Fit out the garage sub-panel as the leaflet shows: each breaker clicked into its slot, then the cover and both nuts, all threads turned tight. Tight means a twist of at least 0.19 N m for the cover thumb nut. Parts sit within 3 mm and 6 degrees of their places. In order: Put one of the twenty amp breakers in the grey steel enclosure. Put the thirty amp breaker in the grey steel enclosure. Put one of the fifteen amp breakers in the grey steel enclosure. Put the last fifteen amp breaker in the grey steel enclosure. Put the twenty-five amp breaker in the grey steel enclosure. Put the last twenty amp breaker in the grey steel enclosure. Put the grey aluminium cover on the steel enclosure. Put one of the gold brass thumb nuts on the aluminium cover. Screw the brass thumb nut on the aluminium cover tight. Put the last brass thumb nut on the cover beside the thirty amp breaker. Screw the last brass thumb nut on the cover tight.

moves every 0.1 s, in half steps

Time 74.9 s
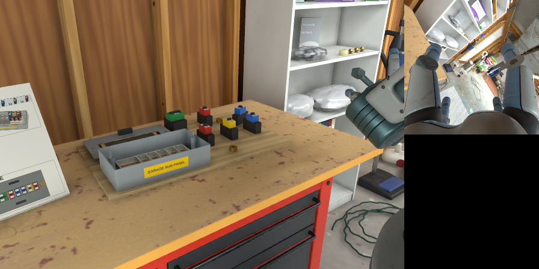C523 R617557448545507589589487456160t500407658i593500658m500593658r407500658e592506350

R500504500
R500498500e506492492
R500486500e506480492
R500474500e505470493
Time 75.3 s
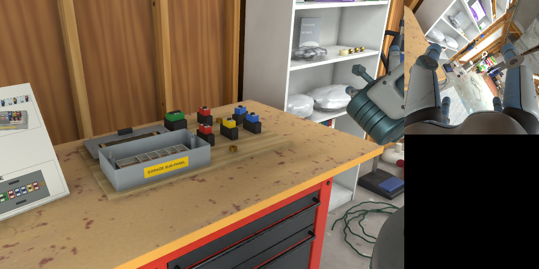C523 R617554448545507589589487456160t500407658i593500658m500593658r407500658e592505349

R500476500e505470493
R500488500e505482493
hold
R500502500
hold
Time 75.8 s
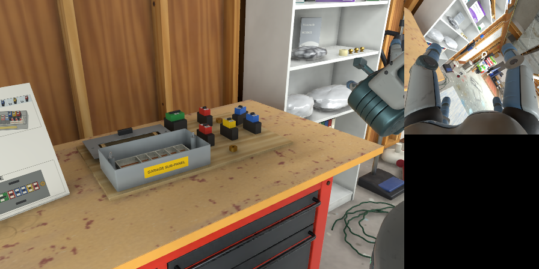C523 R617552448545507589589487456160t500407658i593500658m500593658r407500658e592501349

hold
hold
B501500507
B503500521
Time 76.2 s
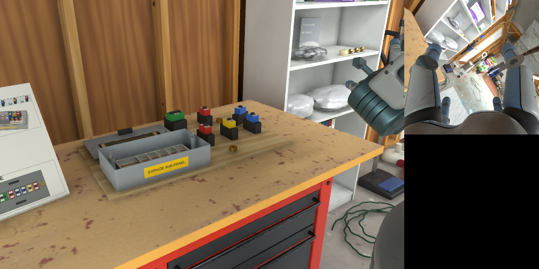C523 R616552448543507590590487458160t500407658i593500658m500593658r407500658e592501349

B504500537
R497504500 B506500551
B507500561
B508501566
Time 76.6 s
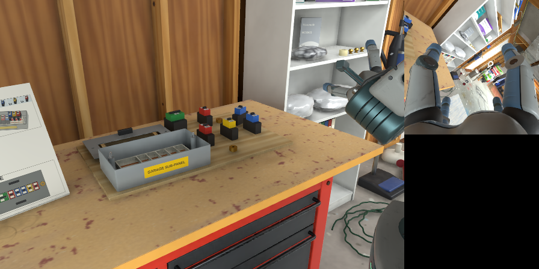C523 R600552446528507596595487473160t500407658i593500658m500593658r407500658e593501345

B508501565
B508500560
B507500551
B505500539
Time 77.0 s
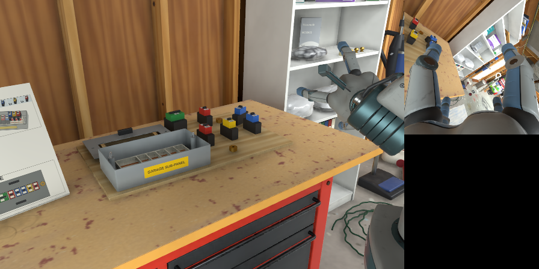C523 R583552441511507599599487490160t500407658i593500658m500593658r407500658e594501340

B503500524
B501500507
R501502502 B503500492
B507500478
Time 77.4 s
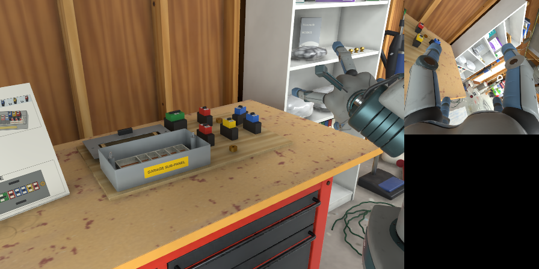C523 R582551441510507599599487491160t500407658i593500658m500593658r407500658e594501340

R498504501 B512500466
B517499455
R500504500 B520499446
B523499440
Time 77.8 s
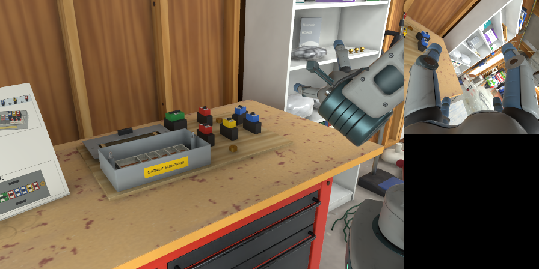C523 R585552449524507597596487477160t500407658i593500658m500593658r407500658e584501346

B525498434
R501504502 B527498428
B528498427
B529498427
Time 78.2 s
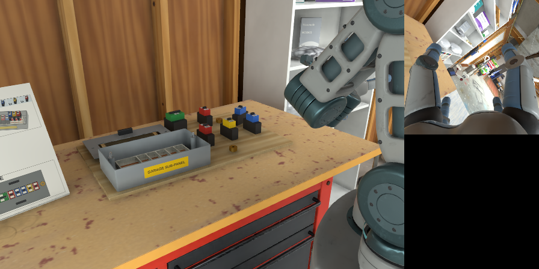C523 R593552460545507589589487456160t500407658i593500658m500593658r407500658e569501359

B528498427
B526498431
B524498438
R500502500 B522499446
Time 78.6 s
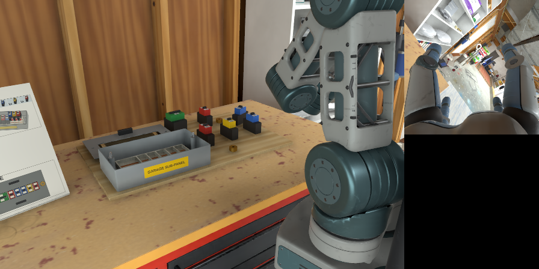C523 R601552468563507577578487438160t500407658i593500658m500593658r407500658e557501375

B518499454
B514499463
B510499474
B505500487
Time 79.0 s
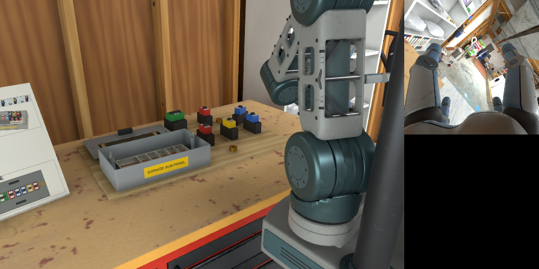C523 R606552472570507571571487431160t500407658i593500658m500593658r407500658e552501385

R498504499
hold
hold
hold
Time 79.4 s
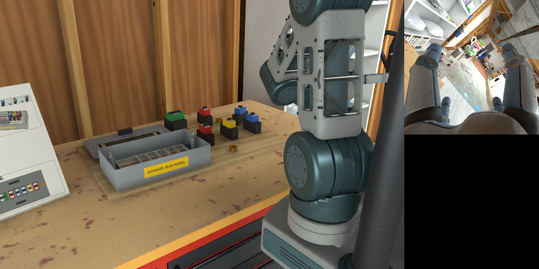C523 R606552472570507571571487431160t500407658i593500658m500593658r407500658e551501386

Ri502500499r498500499
Ri510500495r490500495
Ri519500490r481500490
Ri518500490r482500490
Ri519500487r481500487
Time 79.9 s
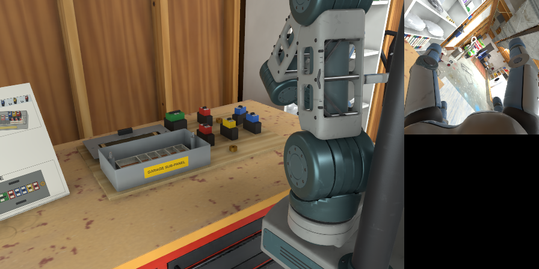C523 R606552472571507571571487431160t500407658i608500650m500593658r392500650e551501386

Ri515500488r485500488
Ri510500492r490500492
hold
Ri503500498r497500498
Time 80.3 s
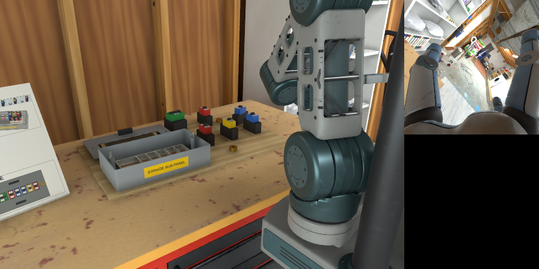C523 R606552472571507571571487430160t500407658i623500639m500593658r377500639e551501386

R498504503498502499500t500512500m500488500
R491506511494504499500
R480510525485506498500t500511499m500489499
R468514542475508499500t500510499m500490499
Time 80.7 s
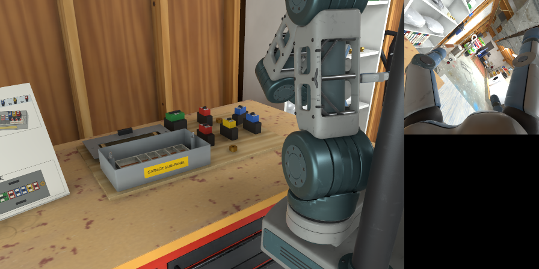C523 R604552474573510568569483429144t500419658i624500638m500582658r376500638e550501388

R453516558465508500500t500511500m500489500
R438518572453506500500t500512500m500488500
R427518582448502501500t500513500m500488500
R424516585444496504500t500512500m500488500
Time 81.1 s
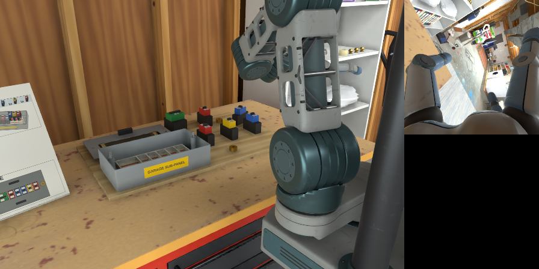C523 R592556488576530558565461435116t500433657i624500638m500569658r376500638e543502398

R422514584443490506500t500512500m500488500
R422514579445482507500t500512500m500488500
R423514578448476509500t500512500m500488500
R425512574451472508500t500512500m500488500e476516567
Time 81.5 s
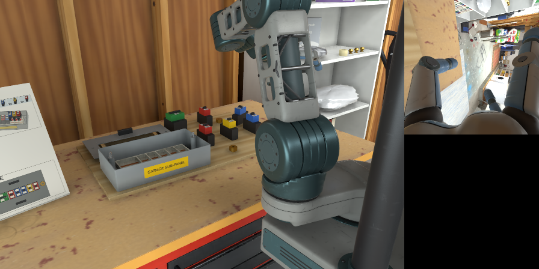C523 R577559503570552549571443459091t500447657i624500638m500557658r376500638e536504413

R426512570453470509500t500512500m500488500e478518568
R426514565454466510500t500511500m500488500
R428514562457462509500t500505500m500489500
R432514559462460510500t500504500m500494500
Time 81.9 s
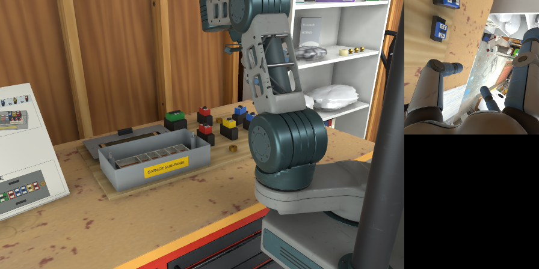C523 R558562519553574541580440503060t500462657i624500638m500541658r376500638e531508428

R432514555464458509500t500501500m500498500
R433518553464454509500t500507499i499500501m500493498r501500501
R435520550467452508500t500501500i499500500m500499500r501500500
R440520546469452509500i500500499m500499500r500500499
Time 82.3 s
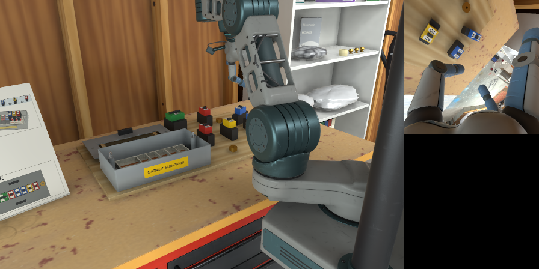C523 R542565530536587534575451544050t500466657i623500639m500535657r377500639e529511443

R442520542472452509500i501500499r499500499
R443522541473450510500
R445526537474448508500t500499500
R447526534476448509500
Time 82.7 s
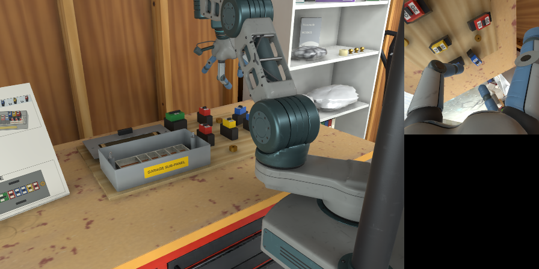C523 R529570538520595526555467577053t500464657i625500637m500536657r375500637e529514457

R450528533479448508500
R454528531480446509500
R454530526480446509500e506530545
R458530524483446509500e497540547
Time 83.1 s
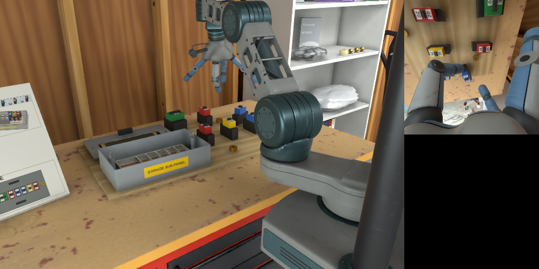C523 R518575544507599515521483596054t500463657i625500638m500536657r375500638e530519468

R459532522485446510500
R462534521485446510500
R465536519486446508500
R468538518488446509500
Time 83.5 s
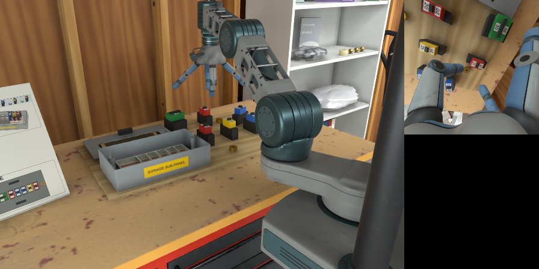C523 R509581548497600505481495598054t500463657i625500638m500536657r375500638e529531478

R470534515489450510500
R477530512490458508500
R486524508494468506500
R493518503495480504500e509520524
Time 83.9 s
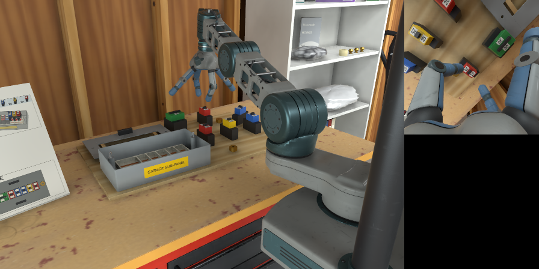C523 R503587550492600496451500587054t500463657i625500638m500536657r375500638e529545489

R494512499498488503500e504504512
Re502498504
R502504501500500500500
hold
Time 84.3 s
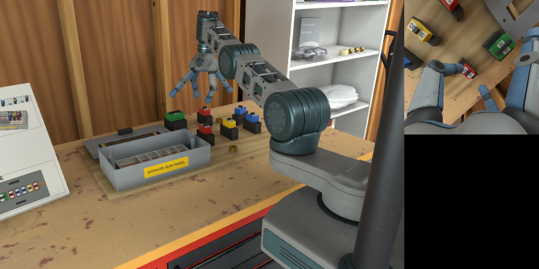C523 R503588550492599495447500584054t500463657i625500638m500536657r375500638e529546490

hold
hold
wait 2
R499504497
hold
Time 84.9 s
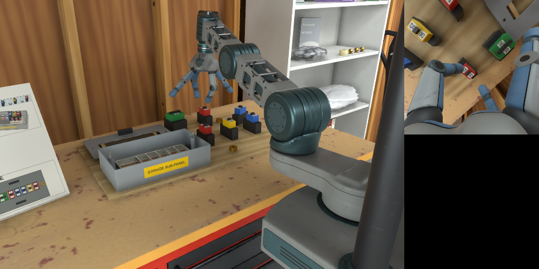C523 R503588550492599495447500585054t500463657i625500638m500536657r375500638e529546490

R498504499
hold
hold
R509512496500502500500
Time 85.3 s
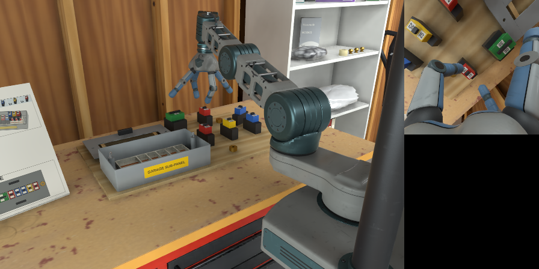C523 R502588550492600495447500585054t500463657i625500638m500536657r375500638e529547490

R516526496500504500500e495492490
R513542498500504500500e493506489
R506554501e490520497
R500548500e490524497
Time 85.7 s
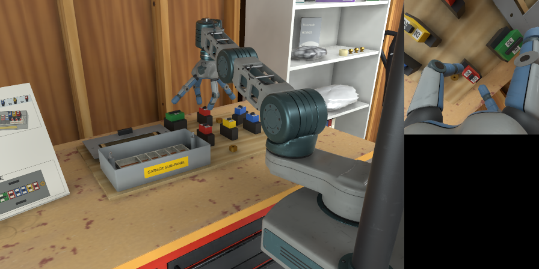C523 R505596550491599495449500586054t500463657i625500638m500536657r375500638e527550489

R499534497
R501516498
hold
hold
